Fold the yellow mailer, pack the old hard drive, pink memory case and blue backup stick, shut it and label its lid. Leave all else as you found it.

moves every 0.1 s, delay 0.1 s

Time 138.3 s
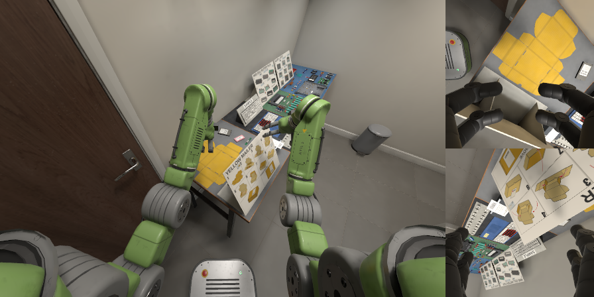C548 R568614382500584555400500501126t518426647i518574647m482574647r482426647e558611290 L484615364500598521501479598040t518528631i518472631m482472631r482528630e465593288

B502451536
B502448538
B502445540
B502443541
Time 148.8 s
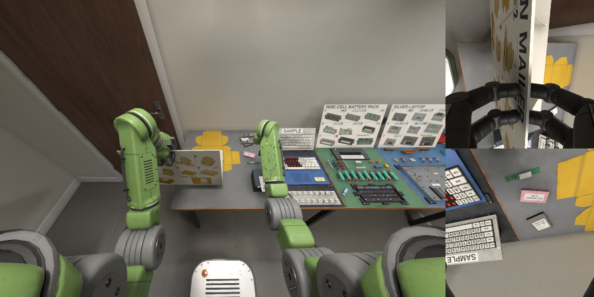C548 R553652399513584552403500523126t518399627i518601630m482601630r482399630e548621292 L443616349500592539500461592002t518511629i518493629m482493629r482510630e449608267

R482544518501507500500 L451498500501499501500
R485535515501506500500 L460498500501499501500i500504499m500506496
R492517507 L479498499
hold
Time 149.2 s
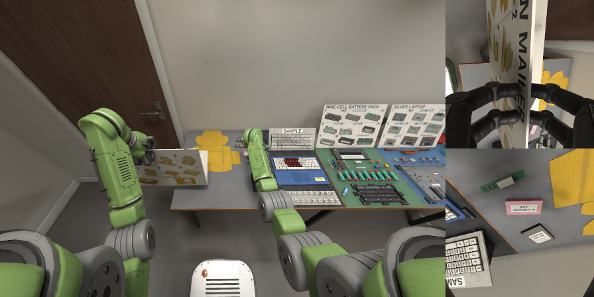C548 R546670406518584550405501532126t518399627i518601630m482601630r482399630e544620298 L423615350500592540499460592002t518512629i518493629m482493629r482510630e443607269

Li500503499
R502499498
hold
L501499499501500500500
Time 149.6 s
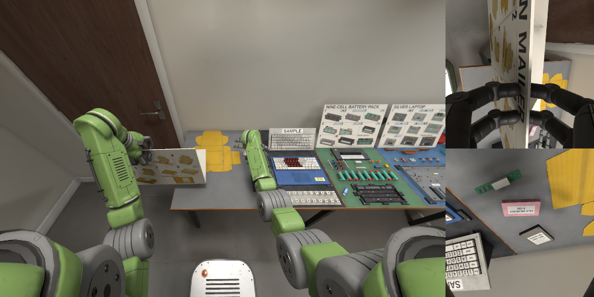C548 R545671407518584551406500533126t518399627i518601630m482601630r482399630e543620298 L422615350500591540499460591003t518512629i518493629m482493629r482510630e442607269

L501499500m500506497
hold
hold
Lr500493495
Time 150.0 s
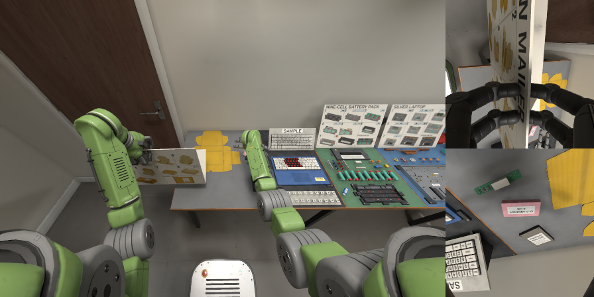C548 R545671407518584551406500533126t518399627i518601630m482601630r482399630e543620298 L422615350500591541499459591003t518512629i518493629m482493629r482510630e442608269

hold
hold
L501499499r500492494 B505499508
B516497523
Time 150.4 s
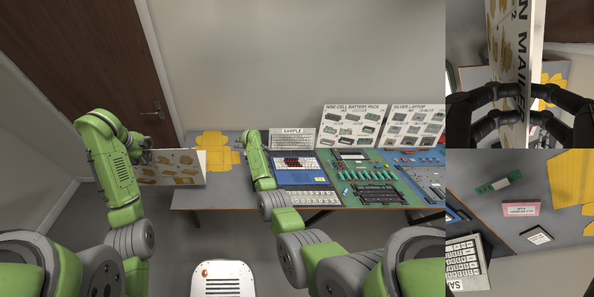C548 R545671407518584551406500533126t518399627i518601630m482601630r482399630e543620298 L422615350500591541499459591003t518512629i518493629m482493629r482510630e442608269

B527496541
R500502503500500500500 B537495555
B543494563
B545493567
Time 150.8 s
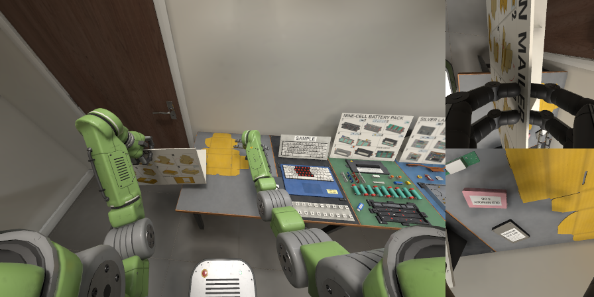C548 R545671408518584552405500533126t518399627i518601630m482601630r482399630e542620303 L422615351500591541499459591003t518512629i518493629m482493629r482510630e441608272

B543494565
B538495558
Li500503499 B530496545
B518497529
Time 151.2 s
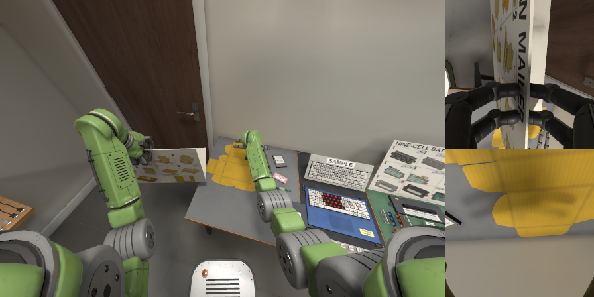C549 R545671406518584551406500533126t518399627i518601630m482601630r482399630e543620296 L422616350500591541499459591002t518511629i518493629m482493629r482510630e442608267

B507499512
hold
hold
hold
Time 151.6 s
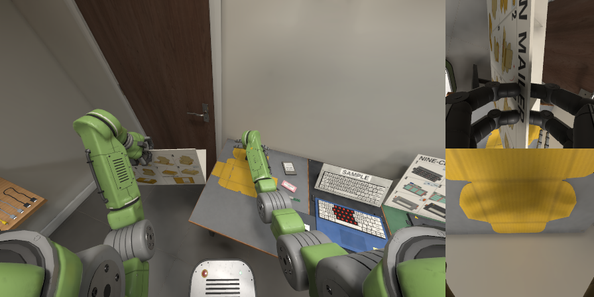C549 R545671406518584551406500533126t518399627i518601630m482601630r482399630e544621296 L422615349500591541499459591003t518511629i518493629m482493629r482510630e443608267

hold
hold
hold
hold
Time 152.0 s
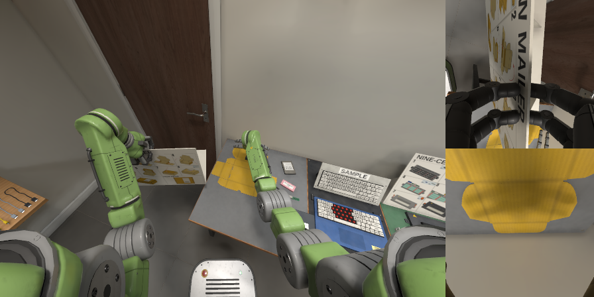C548 R545671407518584551406500533126t518399627i518601630m482601630r482399630e543620298 L422616350500591541499459591003t518511629i518493629m482493629r482510630e442608269

hold
hold
R501518498
R501538499500501500500
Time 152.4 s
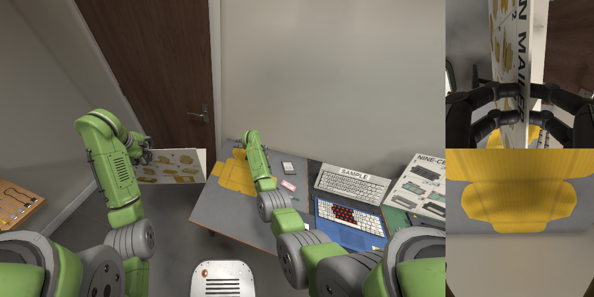C548 R545671407518584552406500533126t518399627i518601630m482601630r482399630e543621298 L422615350500591541499459591003t518511629i518493629m482493629r482510630e442608269

R502547499
R501544500
R501535499
R500523498
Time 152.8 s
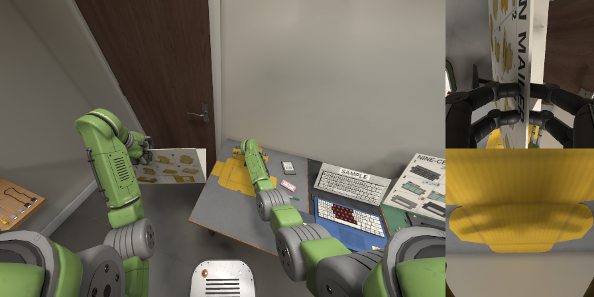C548 R545689407519584551406501534126t518399627i518601630m482601630r482399630e543622299 L422616350500591541499459591003t518511629i518493629m482493629r482510630e442608269

R501517497
R501515497
R501509499
Ri500501499
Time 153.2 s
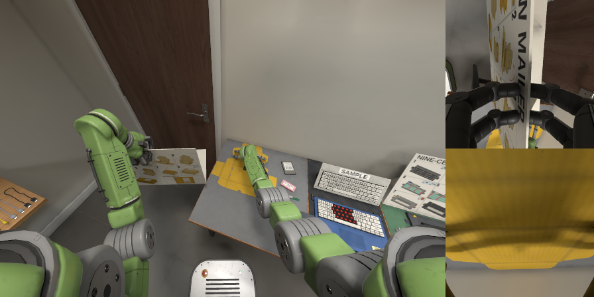C548 R545697408518584552406499533126t518399627i518602629m482601630r482399630e543621302 L422615350500591541499459591003t518511629i518493629m482493629r482510630e442608269

R501506498
Rt501500500
R501506497500501500500
hold
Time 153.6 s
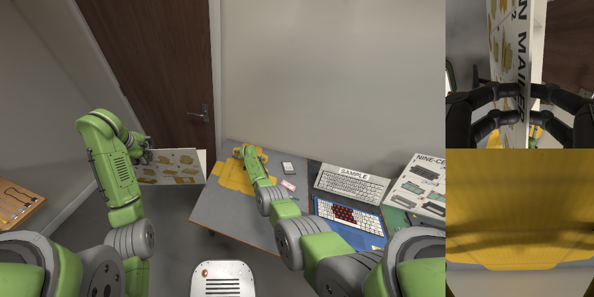C548 R545697408518584552406500533126t518399627i518602628m482601630r482399630e543621303 L422616351500591541499459591003t518511629i518493629m482493629r482510630e442608270

R499504492
R496502485
R490501473
R484501463
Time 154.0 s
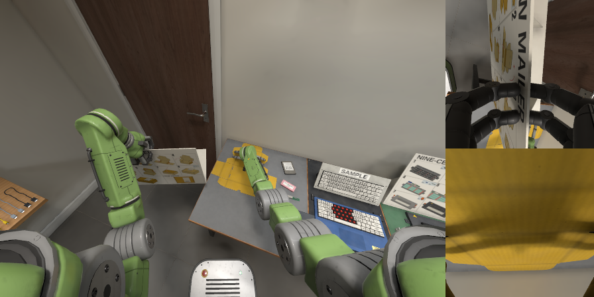C548 R544697405518584552406499534126t518399627i518602629m482601630r482399630e543623299 L422616350500591541499459591003t518511629i518493629m482493629r482510630e442608269

R480501457 Li500503500
R479502456t501501500i500501499
R479502457
R479502457 Li500503499
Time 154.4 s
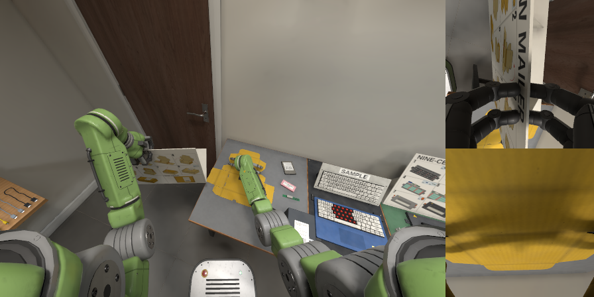C548 R536697389518584552406499534126t518399627i518602629m482601630r482399630e542633282 L422615350500591541499459591003t518511629i518493630m482493629r482510630e442608269

R479502457
R479502457t501499500i500502499
R479502457499501500500
R479502457
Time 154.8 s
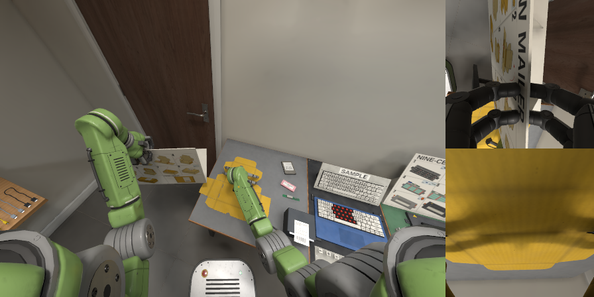C548 R526697369519584552406500534126t519399627i518604627m482601630r482399630e542638264 L422616350500591541499459591003t518511629i518493630m482493629r482510630e442608269

R483502463i500499501
R488502472i500498501
R494501483i500497502
R498501492
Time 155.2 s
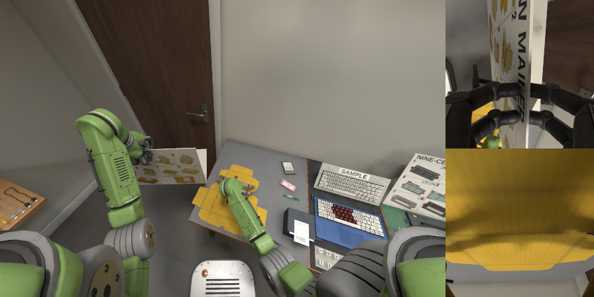C548 R520697357519584551406500535126t519398627i518604627m482601630r482399630e544640257 L422615351500591541499459591003t518511629i518493630m482493629r482510630e442608270

R500489498
R501469501i500498501
R500454498t500501500i500499500
R498451490t499500500i500501500
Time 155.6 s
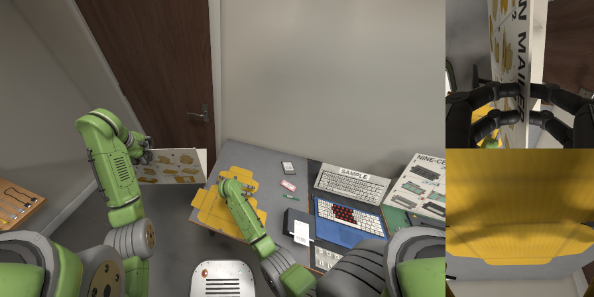C548 R519689356519584551406500535126t519399627i518600630m482601630r482399630e544638255 L422616350500591541499459591003t518511629i518493630m482493629r482510630e442608269

R496451485i500503498
R495451484
R496464488
R498484494
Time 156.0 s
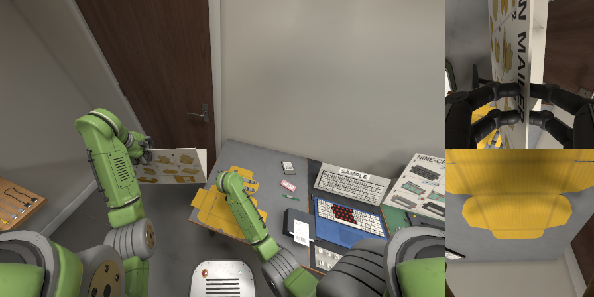C548 R518671351519584551406500535126t518399627i518602629m482601630r482399630e544636254 L422615351500591541499459591003t518511629i518493630m482493629r482510630e442608269

R500496498
hold
hold
hold
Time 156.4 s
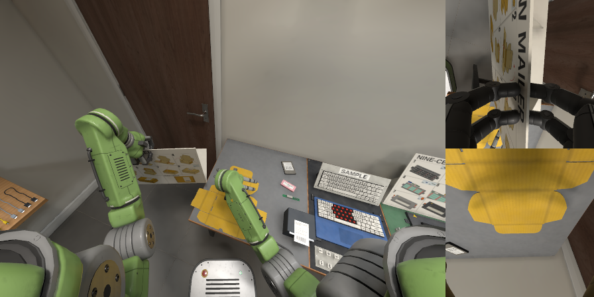C548 R517667350519584551406500535126t518399627i518603628m482601630r482399630e544635254 L422616351500591541499459591003t518511629i518493630m482493629r482510630e442608269

hold
R502499498
R502499498
hold
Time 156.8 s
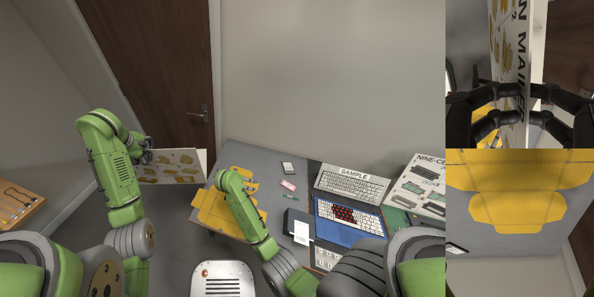C548 R517666350519584551406500535126t518399627i518603628m482601630r482399630e544635254 L422615351500591541499459591003t518511629i518493630m482493629r482510630e442608269

hold
Ri500499500
Rt500505504i500495504m500497503r500503503
Rt500513511i500486510m500488509r500512509
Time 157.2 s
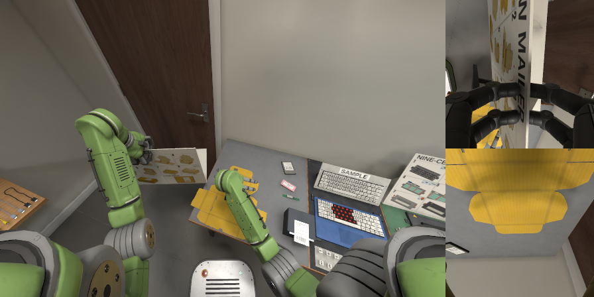C548 R517666349519584551406500535126t518399627i518602629m482601630r482399630e544635254 L422616351500591541499459591003t518511629i518493630m482493629r482510630e442608269

Rt500521516i500478514m500478514r500522514
Rt500522515i500477514m500477514r500523514
Rm500484509r500516509
hold
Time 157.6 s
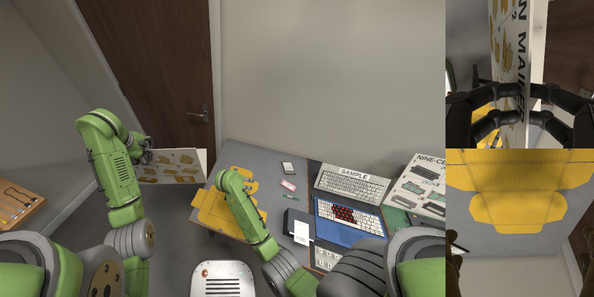C548 R517666349519584551406500535126t518419643i518582642m482582642r482418642e544635254 L422615351500591541499459591003t518511629i518493630m482493629r482510630e442608269

hold
hold
R508490489492493504500t500503500i500496500m500496500r500504500
R516482478484485508500t500509500i500491500m500491500r500509500 Lm500505497
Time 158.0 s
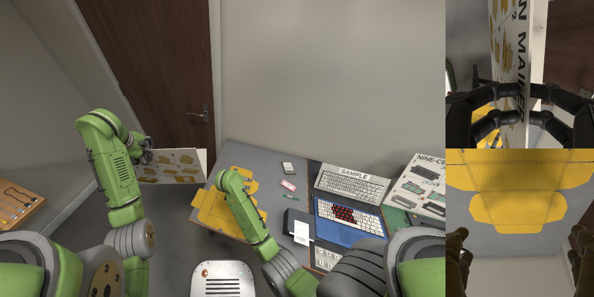C548 R517666349519584551406500535126t518426647i518574646m482574647r482426647e544635254 L422616351500591541499459591003t518511629i518493630m482493629r482510630e442608269

R521483472480481510500t500511500i500488500m500488500r500512500
R522490470480481509500t500510500i500488500m500489500r500511500
R521493470480482509500t500507500i500489500m500489500r500511500
R519495472481483509500t500506500i500489500m500489500r500511500
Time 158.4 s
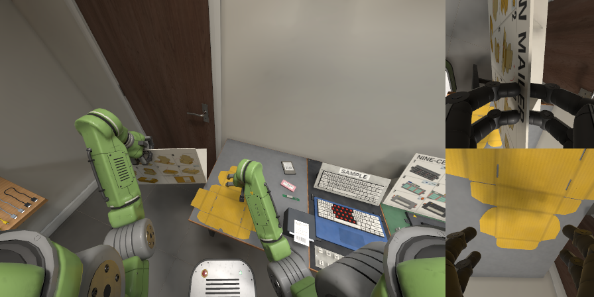C548 R525661337495596526401493509104t518439647i518560647m482560647r482440647e548630252 L422615351500591541499459591003t518511629i518493630m482493629r482510630e442608269

R512497482487489506500t500505500i500488500m500489500r500511500
Rt500506500i500488499m500489500r500511500
Rt500507499i500488494m500489495r500511495
Rt500508499i500488488m500489490r500511490
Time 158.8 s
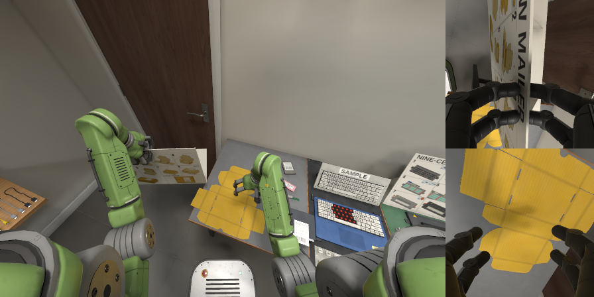C548 R529660330486598511401486497086t518445647i518547647m482548647r482452647e549627253 L422616351500591541499459591003t518511629i518493630m482493629r482510630e442608269

Rt500509499i500489486m500488485r500512485
Rt500509495i500496493m500496493r500504493
Rt500509492i500498495m500496494r500504494
Rt500509489m500498497r500502497 L501498498
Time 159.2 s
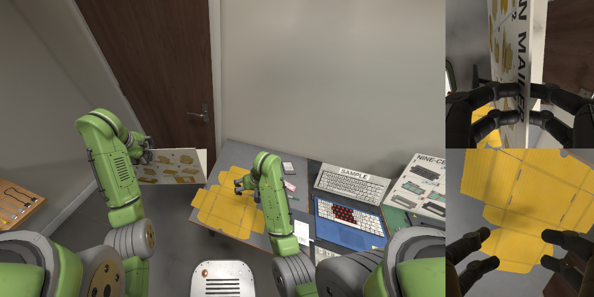C548 R529660330486598510401486498058t518459643i518533633m482534634r482466634e549627253 L422615351500591541499459591003t518511629i518493630m482493629r482510630e442608269

Rt500505494i500499498m500498497
Rt500503495
Rt500502496 Lm500505498
Rt500503499i500498499m500498499r500502499
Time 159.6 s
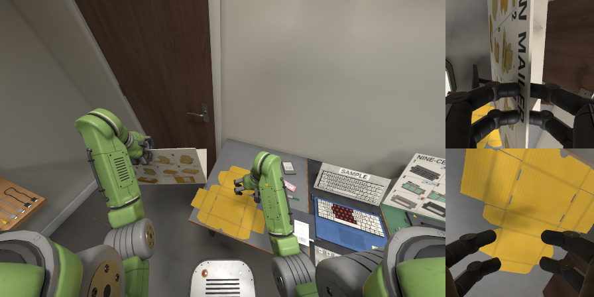C548 R529660330486599510401486498051t518465635i518532631m482532631r482468631e549627253 L422615350500591541499459591003t518511629i518493630m482493629r482510630e442608269

Rt500499501i500500499m500500499r500499500 Li500504498 B503498496
Rt500501499i500499500r500500499 B510491485
Rt500501497i500501500m500501500r500499500 B520480470
Li500503499 B529470456
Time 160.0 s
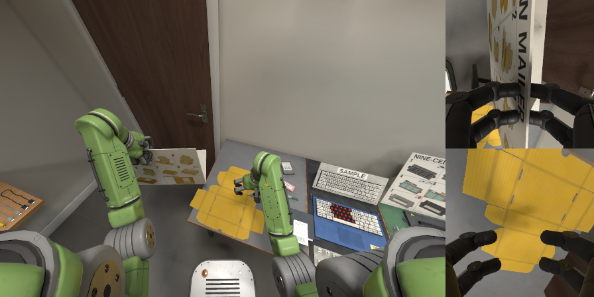C548 R530659331487599511401487498048t518467633i518531630m482531630r482469630e553627256 L423615351500591541499459591003t518512629i518493629m482492629r482510630e447608274

B536462445
B540458438
B541456435
B540458438
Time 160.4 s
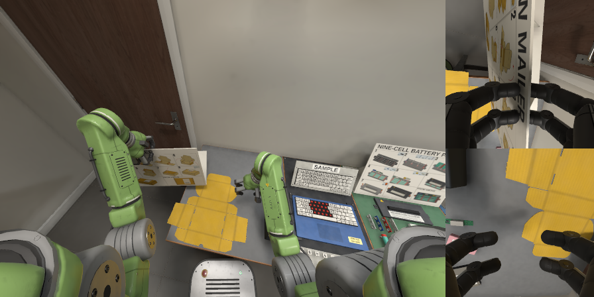C548 R530660331486599510401486498048t518468631i518532630m482532630r482468630e550627253 L423615351500591541499459591003t518512629i518493629m482493629r482510630e443608269

Lr500492494 B535463445
Li500504498 B528471456
B519480470
B509490485
